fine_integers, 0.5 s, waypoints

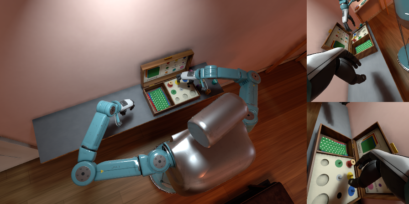R 463 -138 155, 11 -9 -99, 65 76 0, 46, tips 15 16 124, 21 77 126, 4 77 126. L 407 269 168, 0 1 -100, -37 93 1, 32, tips 15 -23 124, 21 -70 125, 4 -71 125. Base. Camera 69 347 1136, 32 -23 -92, -40 -91 9
46306,-13802,15520,10492,28141,-716,4648,1527,1589,12442,2125,7746,12564,429,7728,12565,40682,26880,16846,5887,-30859,-144,3246,1522,-2289,12418,2081,-6953,12544,426,-7115,12504,0,0,0

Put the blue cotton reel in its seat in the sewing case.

45907,-19645,15721,7664,28989,-539,4630,1552,1564,12441,2120,7721,12565,432,7736,12561,47832,11210,11240,445,-31440,-19,3132,1521,-2334,12424,2081,-6969,12553,425,-6979,12509,1,-2,0
